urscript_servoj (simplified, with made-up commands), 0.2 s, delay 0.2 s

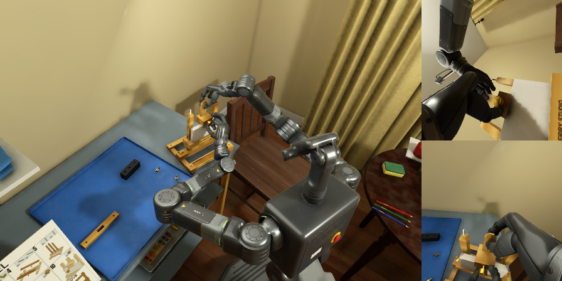R joints 90 10 -39 77 44 -85 54, 654 1 298, 14 47 -87, 99 -2 15, 4, tips 14 36 124, 22 55 126, 8 55 125, -11 42 56, -22 42 51. L joints 86 28 -94 110 -44 -65 58, 601 -5 236, 100 7 0, -5 71 -71, 41, tips 23 -19 124, 24 -75 125, 7 -76 125, -10 -40 66, -21 -39 59. Torso joints 196. Base. Camera -172 621 1137, 54 -44 -72, -58 -81 7
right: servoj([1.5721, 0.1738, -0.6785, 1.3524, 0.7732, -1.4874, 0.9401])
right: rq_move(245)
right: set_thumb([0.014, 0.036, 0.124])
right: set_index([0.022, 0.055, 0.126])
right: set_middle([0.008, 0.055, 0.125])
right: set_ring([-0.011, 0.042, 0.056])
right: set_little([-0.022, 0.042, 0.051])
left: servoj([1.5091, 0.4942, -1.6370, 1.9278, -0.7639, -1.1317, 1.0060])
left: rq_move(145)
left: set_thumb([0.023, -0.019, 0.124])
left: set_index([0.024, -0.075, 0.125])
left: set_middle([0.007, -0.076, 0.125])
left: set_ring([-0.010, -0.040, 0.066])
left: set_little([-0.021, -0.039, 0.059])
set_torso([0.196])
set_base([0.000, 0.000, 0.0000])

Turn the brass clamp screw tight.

right: servoj([1.5699, 0.1733, -0.6819, 1.3557, 0.7722, -1.4885, 0.9408])
right: rq_move(255)
right: set_thumb([0.017, 0.065, 0.111])
right: set_index([0.019, 0.033, 0.115])
right: set_middle([0.006, 0.044, 0.118])
right: set_ring([-0.011, 0.043, 0.056])
left: servoj([1.5491, 0.4407, -1.6299, 1.9077, -0.7126, -1.1470, 0.9790])
left: rq_move(165)
left: set_thumb([0.022, -0.027, 0.123])
left: set_middle([0.006, -0.076, 0.125])
left: set_ring([-0.010, -0.040, 0.065])
set_torso([0.195])
set_base([0.000, 0.000, 0.0007])
